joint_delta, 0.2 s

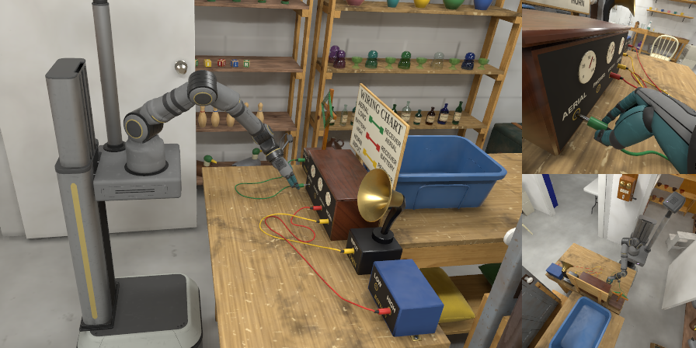R joints 32 48 40 103 76 -58 -7, 580 -103 44, 56 -1 -83, -2 -100 0, 5, tips 12 27 105, 13 52 106, 5 37 62. Torso joints 521. Base. Camera 171 -1448 847, 18 86 -48, 98 -17 6

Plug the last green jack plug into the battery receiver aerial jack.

R500500500500500500500495t501504499i501494498m500500499
